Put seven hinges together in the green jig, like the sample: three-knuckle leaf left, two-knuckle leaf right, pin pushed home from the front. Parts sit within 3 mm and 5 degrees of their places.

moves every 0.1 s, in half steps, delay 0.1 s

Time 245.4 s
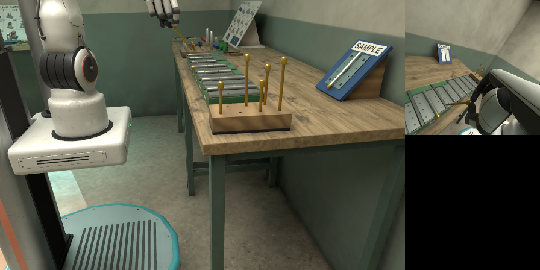C525 R472524528529595491554476419000t525553655i526578657m509564589r486561579l469560572e413452455

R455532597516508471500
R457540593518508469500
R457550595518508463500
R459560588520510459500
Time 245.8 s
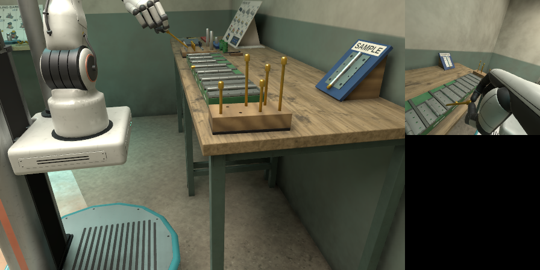C525 R463531549551586498542474413000t525553655i526578657m509564589r486561579l469560572e412457475

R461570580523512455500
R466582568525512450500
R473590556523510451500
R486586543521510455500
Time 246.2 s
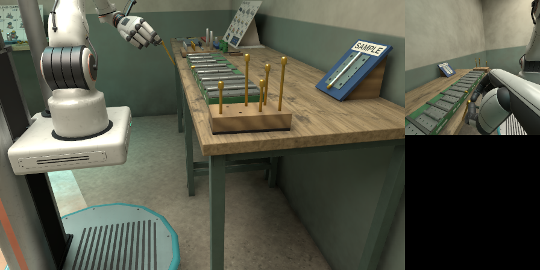C525 R456545566578563502523476406000t525554654i526578657m509564589r486561579l469560572e406470498

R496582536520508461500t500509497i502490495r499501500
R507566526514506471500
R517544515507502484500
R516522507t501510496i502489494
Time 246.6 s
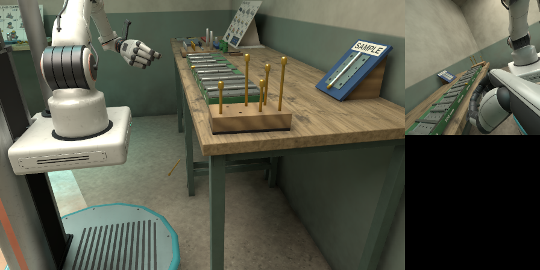C525 R456559573592540502510482402000t525558652i527574655m509564589r485561579l469560572e402489515

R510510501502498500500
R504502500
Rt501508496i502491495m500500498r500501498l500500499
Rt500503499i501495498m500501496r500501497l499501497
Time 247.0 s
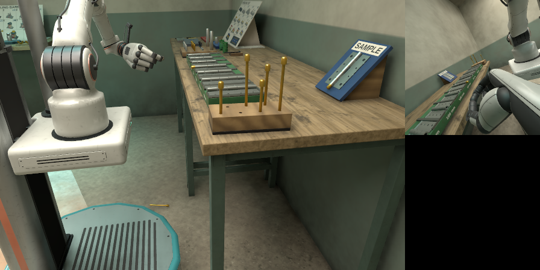C525 R458561574592538503510483402000t525559653i527574656m509564589r485561579l469560572e403491517

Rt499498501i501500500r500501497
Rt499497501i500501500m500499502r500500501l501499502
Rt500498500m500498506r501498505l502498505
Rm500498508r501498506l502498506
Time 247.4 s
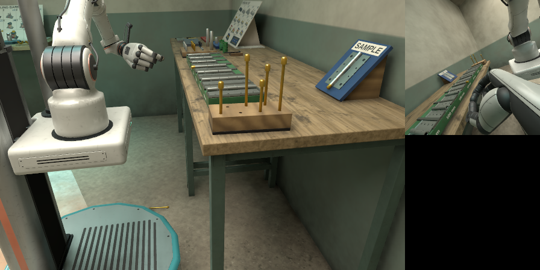C525 R458561574592539503511483402000t524556654i527575656m509564589r486561579l468559572e403491517

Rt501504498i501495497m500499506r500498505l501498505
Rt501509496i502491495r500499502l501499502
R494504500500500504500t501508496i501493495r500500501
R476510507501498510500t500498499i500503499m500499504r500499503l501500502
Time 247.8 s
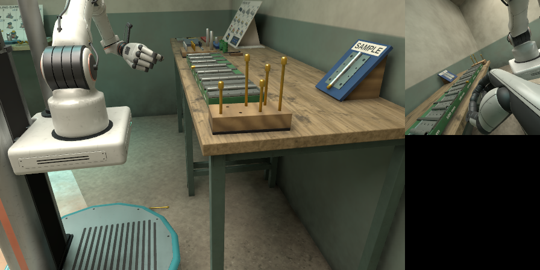C525 R458561574592539503511483402000t525557653i528573655m509563595r486559584l469557576e403491517

R457520518499498520500t500487502i498514501m500500508r500497505l500499502
R442532531500496532500t499483504i497519502m500501506r500496506l501498508
R434540540500494540500t499487502m500502505r500498505
R430546544501492544500t500495500m500500503
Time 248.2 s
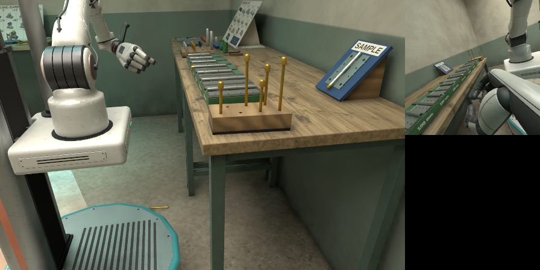C525 R447567580584554505515485402011t524544655i525589656m509563602r487556590l470555582e400493518

R429548548501492548500r499501502
R429550550501492550500m500499502r499501502
R429552552501490550500t500501500
R431552552501490550500
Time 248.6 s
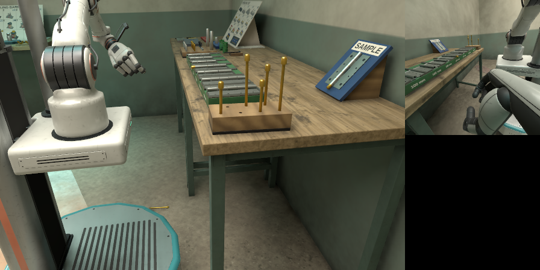C525 R430579591561579508523491403015t524542654i524593657m509562605r486556593l470555585e397498521

R433550550503490550500
R440546545503492546500
R452538537502492538500
R466530528502494528500
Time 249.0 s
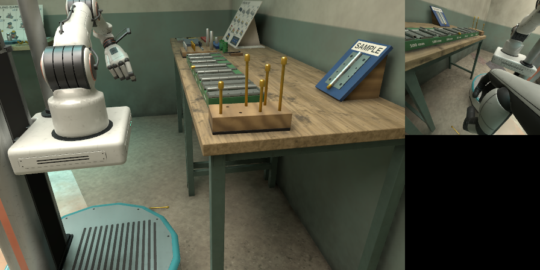C525 R414591601532594510529500404014t524543654i524593657m509562605r486557593l470555585e396508525

R479518519503496520500
hold
hold
hold
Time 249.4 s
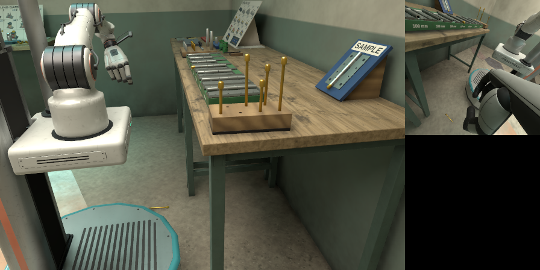C525 R409595605521597511531504405014t524543654i524593657m509562605r486557593l470555585e397514527

Rt500501500
hold
hold
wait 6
R502500492496482498500
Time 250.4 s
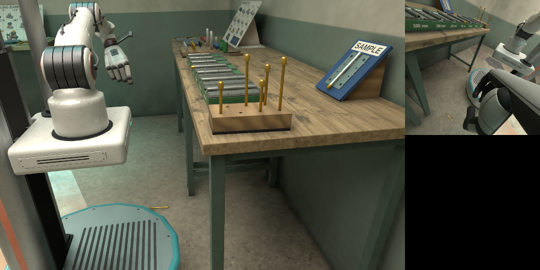C525 R409595605521597512531505405013t525543654i524593657m509562605r486557593l470555585e397513527

R501504486490462499500
R499506480484446497500
R497508476482434495500
R497508474480422493500
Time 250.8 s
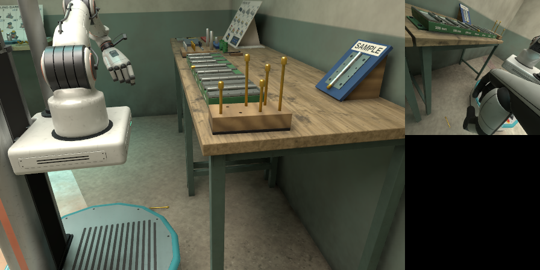C525 R409596602519598510559496419013t525543654i524593657m509562605r486557593l470555585e394506524

R494508472478416493500
R494510472476416493500
R494510472475416491500
R494512472476414493500
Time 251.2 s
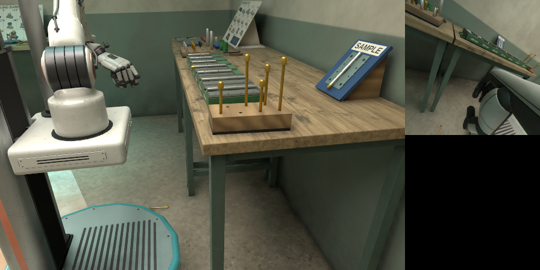C525 R408599597519598505594484470013t525543654i524593657m509562605r486557593l470555585e390491514

R494512470476414493500
R496510470478416493500
R494510472478414493500
R492512472478414495500
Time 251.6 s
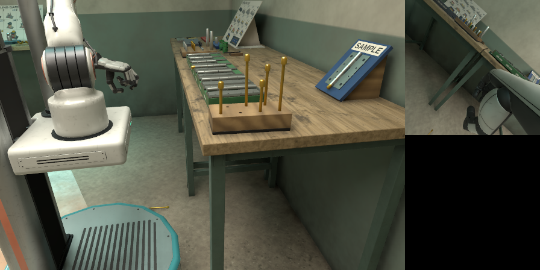C525 R407602591522597500591479536013t525543654i524593657m509562605r486557593l470555585e390478503

R494512470478418495500
R494512470478418495500
R494512470478416495500
R496510472480422497500
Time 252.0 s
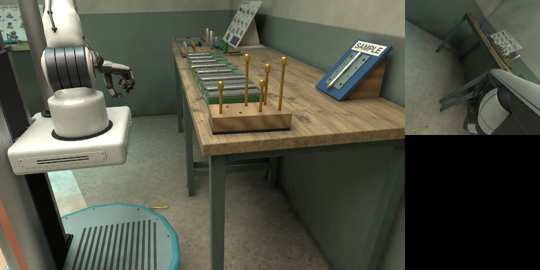C525 R405604585528596498550487586013t525543654i524593657m509562605r486557593l470555585e395468492

R497508476482434499500
R499508480486448499500
R499506484490460501500
R502502492494480502500
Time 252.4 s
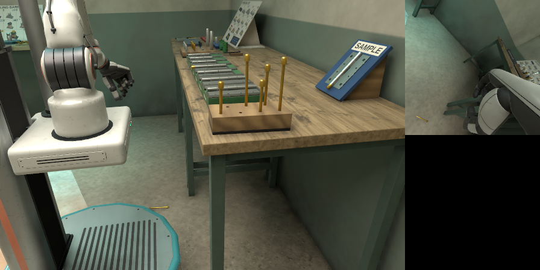C525 R404607580531595500505499600013t525543654i524593657m509562605r486557593l470555585e401463486

R502498498
hold
hold
R502500500502500500500
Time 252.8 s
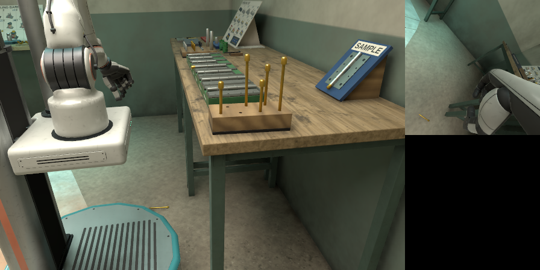C525 R404607580531595500500501600013t524543654i524593657m509562605r486557593l470555585e402462485

hold
R502500498 B502496500
B506485500
B513470500
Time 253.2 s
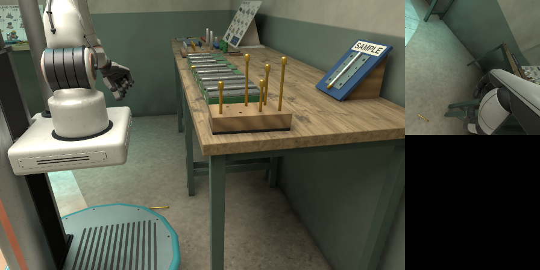C525 R405607579531595500500500600013t525543654i524593657m509562605r486557593l470555585e403462485

B518458500
B521451500
B521452500
B518459500
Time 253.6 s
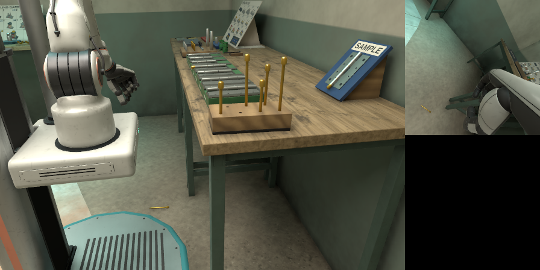C525 R415607562531595500500500600013t525543654i524593657m509562605r486557593l470555585e412462470

B512472500
B505487500
hold
R500500500
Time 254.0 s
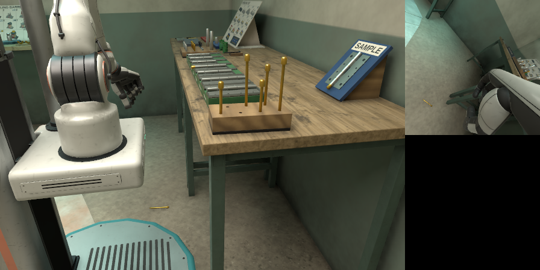C525 R421607553530595501500499600013t525543654i524593657m509562605r486557593l470555585e419462458

hold
hold
hold
hold
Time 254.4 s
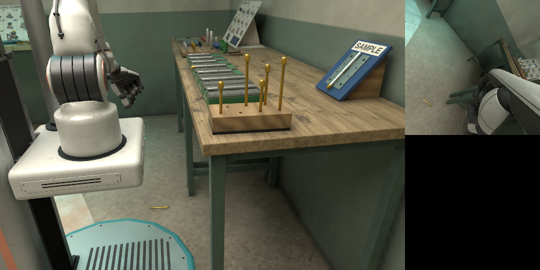C525 R421607553531595500500500600013t525543654i524593657m509562605r486557593l470555585e419462458

hold
R500502498
R500508498e500510502
R502516500e500520500
R502524500e500528500
R502530498e500532500
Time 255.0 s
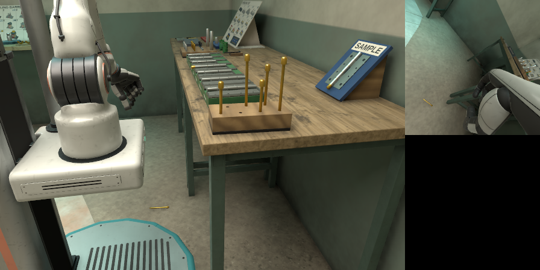C525 R421609553531595500500500600013t525543654i524593657m509562605r486557593l470555585e419464459

R500536498e500538500
R500542498e500544502
R500548498e498546506
R502552498e499546510
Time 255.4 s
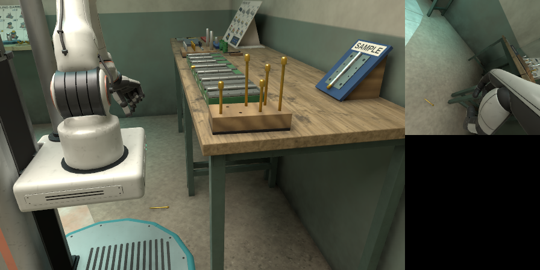C525 R421617553531595500500500600013t525543654i524593657m509562605r486557593l470555585e419472459

R502546500e498544506
R500538500e500542500
R500536500e500542498
R500540498e500542500
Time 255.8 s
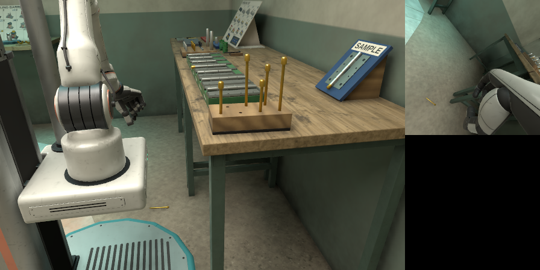C525 R421627553531595500500500600013t525543654i524593657m509562605r486557593l470555585e419482460

R502540498e500540502
R502538498e500540502
R502538498e500540500
R500538500e500540500
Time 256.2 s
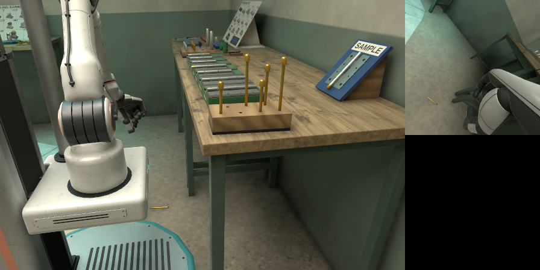C525 R421637553531595500500500600013t525543654i524593657m509562605r486557593l470555585e419491460

R500540500e500542500
R500542500e500544502
R500538498e500540500
R500538498e500540500
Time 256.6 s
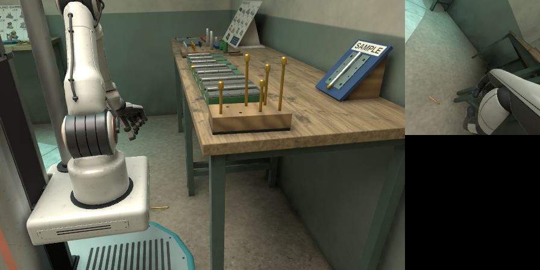C525 R421645553531595500500500600013t525543654i524593657m509562605r486557593l470555585e419500460

R502536500e500540500
R502540500e500542502
R500542498e500542502
R500540498e500542500
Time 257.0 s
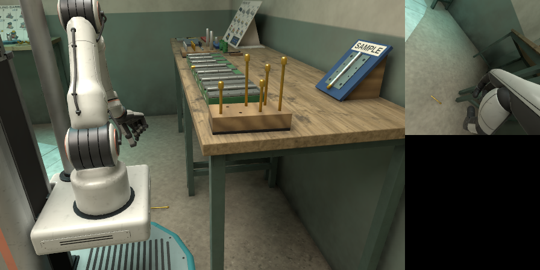C525 R421654553531595500500500600013t525543654i524593657m509562605r486557593l470555585e419509460

R500538500e500542500
R502540500e500542500
R502540498e500542502
R500536498e500540500
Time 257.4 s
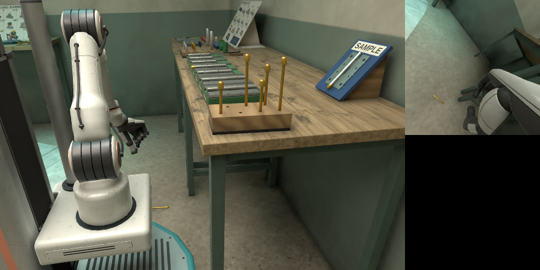C525 R421664553531595500500500600013t525543654i524593657m509562605r486557593l470555585e419520460

R500538500e500540500
R500540500e500542500
R500542498e500542502
R500540498e500542500
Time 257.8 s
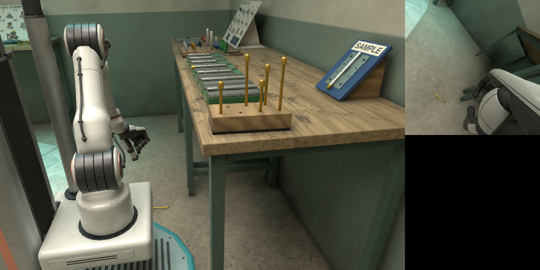C525 R421672553531595500500500600013t525543654i524593657m509562605r486557593l470555585e419527460

R502540500e500542500
R502540500e500542500
R500540500e500542500
R500542498e500544502
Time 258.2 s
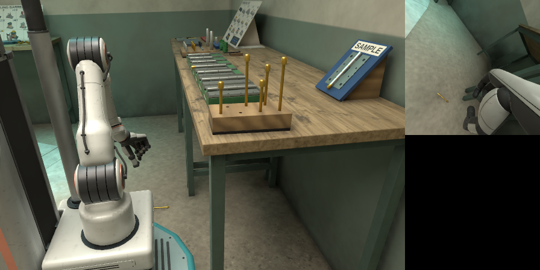C525 R421681553531595500500500600013t525543654i524593657m509562605r486557593l470555585e419536460

R500538500e500542500
R500536498e500540498
R500528500e502536492
R500520500e502528494
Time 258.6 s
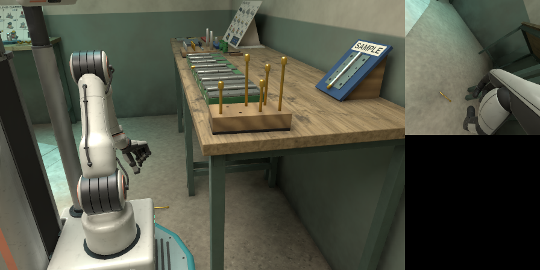C525 R421690553531595500500500600013t525543654i524593657m509562605r486557593l470555585e419545459

R502514500e500518498
hold
R500502498
hold
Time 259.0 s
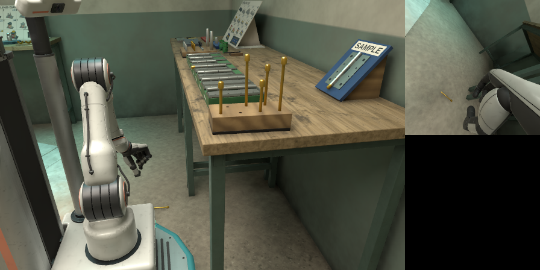C525 R421693553531595500500500600013t525543654i524593657m509562605r486557593l470555585e419549458

hold
hold
R508518508
R515540517
R521560525
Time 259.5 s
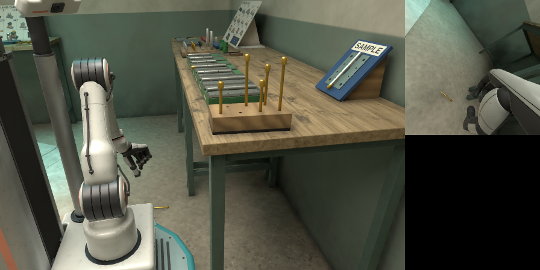C525 R422696554531595500500500600013t525543654i524593657m509562605r486557593l470555585e419551463

R526570531
R530580534
R532588538
R532592540
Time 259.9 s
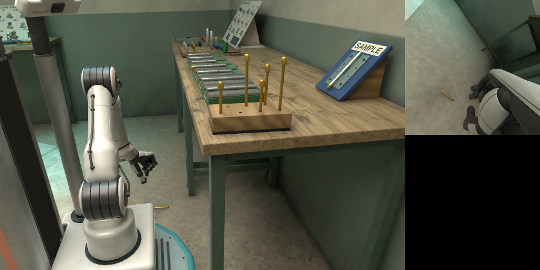C525 R427710560531595499500501600013t525543654i524593657m509562605r486557593l470555585e420559474

R532590540
R532588540
R532590538
R532592540
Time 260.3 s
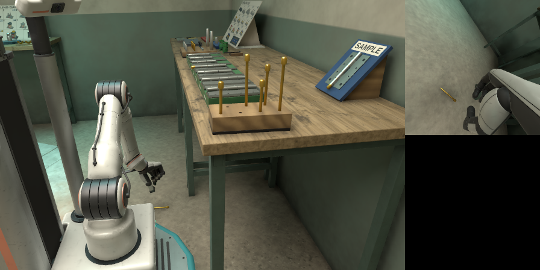C525 R434730569531595499500501600013t525543654i524593657m509562605r486557593l470555585e422575489

R530590538502500502500
R532592538
R530588536
R524580531
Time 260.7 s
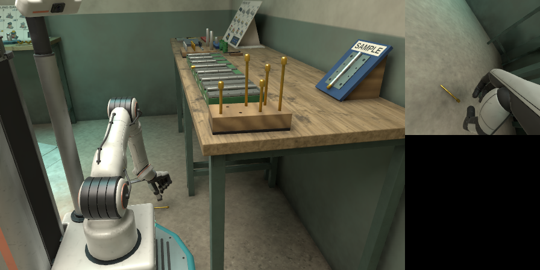C525 R441750577530595498500502600013t525543654i524593657m509562605r486557593l470555585e427594499

R517566523
R513548515
R509532512
R502514508
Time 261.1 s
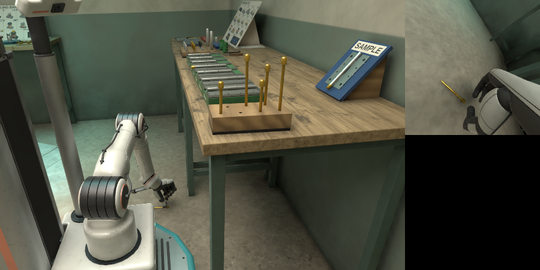C525 R446765582530595498500502600013t525543654i524593657m509562605r486557593l470555585e430610504

hold
R500498500
hold
hold
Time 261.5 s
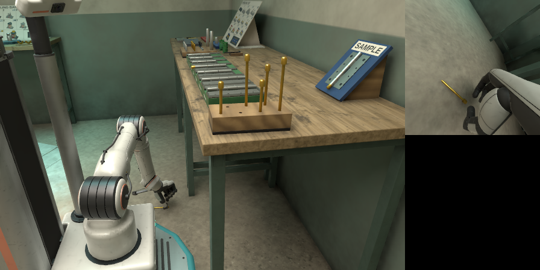C525 R446767583530595499500501600013t525543654i524593657m509562605r486557593l470555585e430612504

hold
hold
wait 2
R500508508500498498500
R501518514500496498500
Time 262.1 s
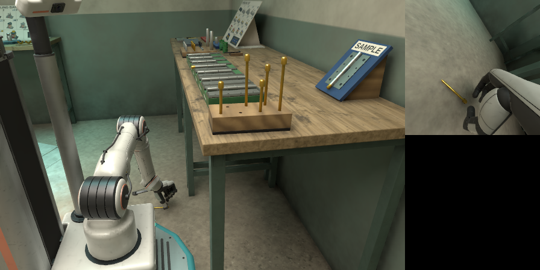C525 R446768583530595500500500600013t525543654i524593657m509562605r486557593l470555585e430612504

R501526514500496500500
R503530516502496500500
R501530510
R500528504
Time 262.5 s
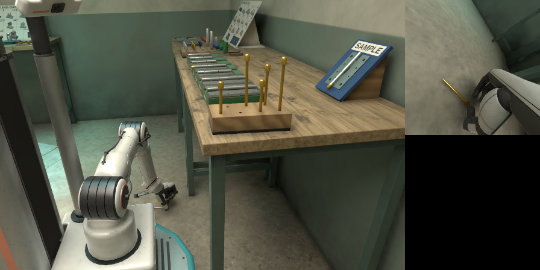C525 R447774586531595500497501600013t525543654i524593657m509562605r486557593l470555585e431619505

R498520500
R500516498
Ri500500501
Ri500500502
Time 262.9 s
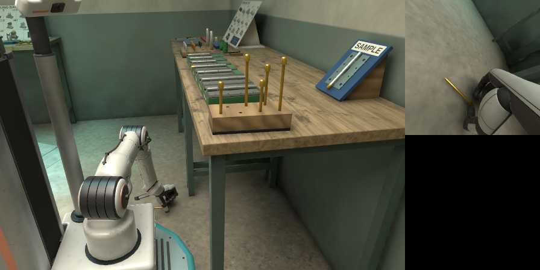C525 R447777587531595501498500600012t524543654i525592655m509562605r486557593l470555585e431623506

Rt500502499i500499500m500500499r500501499l500500499
Rt501508497i501495498m500500495r500501496l500500497
R498508494t501510497i501492497r500500496l501500496
R495504490t501506498i501494498m500500495r500500496l501501496
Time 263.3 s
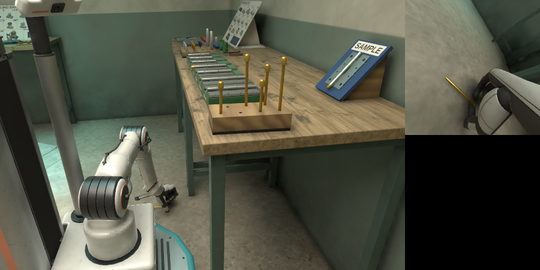C525 R447778587531595501497499600007t525548652i525589654m509562602r486557591l470555583e431624506

R493496490t500501500i500497500m500500496r500500496l501501496
R496494494t499491503i499505503m500499505r500500503l500500503
R498494498m500498506r500501505l500500504
Ri499504503m499500506
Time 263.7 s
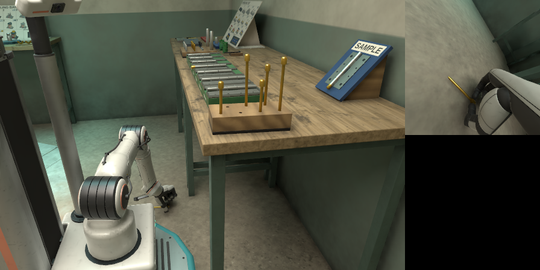C525 R446777586531595501497500600006t525547653i525588654m509561602r486557590l470556581e430623506

Rt500498501r500500503l500500502
hold
Ri499502502
hold
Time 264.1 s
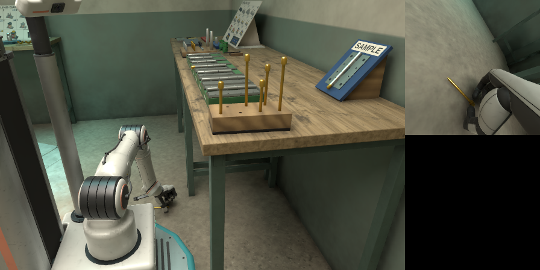C525 R445777586531595501497500600011t524543655i525589656m509561605r486557594l469556584e430623506

hold
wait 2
R504500500
R506500500i499502502
R504502500i499502502
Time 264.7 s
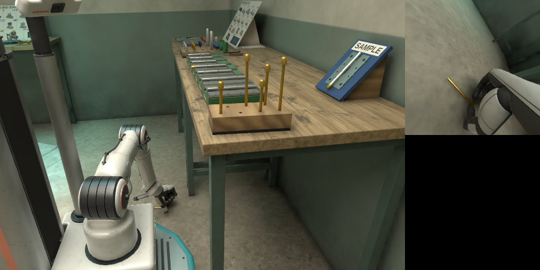C525 R446777586531595501497500600011t524543655i525590656m509561605r486557594l469556584e430622506

hold
hold
Rt500503500i500498501
Rt500505500i501495500
hold
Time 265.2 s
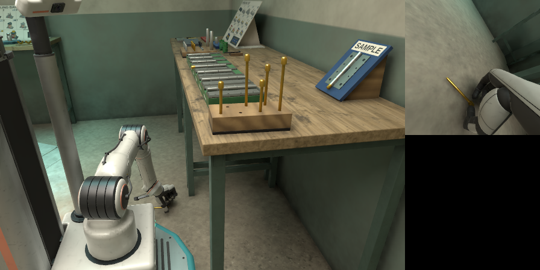C525 R446777586531595501497500600008t525546655i525588657m509561605r486557594l469556584e430623506

Rt500503500i501494500
Rt500502500i500495500
Rt500502500i500495500
Rt500503500i500495500
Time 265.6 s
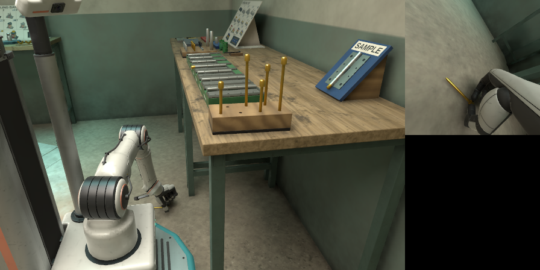C525 R446777587531595501497500600002t525549655i526584657m508561605r486557594l469556584e430623506

Rt500503500i501495500
Rt500504500i501495500
Rt500499500i501495500
Rt500501499i500498499r500500499
